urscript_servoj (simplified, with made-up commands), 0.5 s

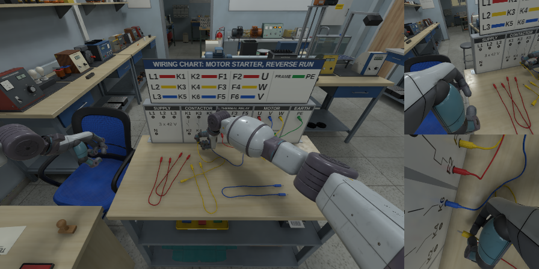R joints 78 18 -71 60 -111 64 -35, 904 25 880, 35 78 -52, -8 -53 -84, 0, tips 26 44 133, 27 68 136, 9 56 78. L joints 65 82 -62 111 75 -37 45, 645 398 1024, 4 -42 -91, -100 -8 -1, 12, tips 24 -35 133, 26 -81 135, 9 -54 93. Torso joints 531. Base. Head 0 38. Camera 161 0 1520, 79 0 -62, 0 -100 0
right: servoj([1.3587, 0.3147, -1.2331, 1.0456, -1.9428, 1.1140, -0.6073])
right: rq_move(255)
right: set_thumb([0.026, 0.044, 0.133])
right: set_index([0.027, 0.068, 0.136])
right: set_middle([0.009, 0.056, 0.078])
left: servoj([1.1368, 1.4261, -1.0891, 1.9433, 1.3097, -0.6471, 0.7882])
left: rq_move(228)
left: set_thumb([0.024, -0.035, 0.133])
left: set_index([0.026, -0.081, 0.135])
left: set_middle([0.009, -0.054, 0.093])
set_torso([0.531])
set_base([0.000, 0.000, 0.0000])
set_head([-0.0008, 0.6631])

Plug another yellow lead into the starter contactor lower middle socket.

right: servoj([1.3739, 0.2565, -1.2244, 0.9157, -1.9315, 1.0833, -0.6546])
right: rq_move(254)
right: set_thumb([0.027, 0.062, 0.124])
right: set_index([0.031, 0.050, 0.125])
left: servoj([1.1361, 1.4256, -1.0896, 1.9422, 1.3112, -0.6460, 0.7868])
left: set_thumb([0.024, -0.034, 0.133])
left: set_index([0.026, -0.081, 0.136])
left: set_middle([0.009, -0.054, 0.092])
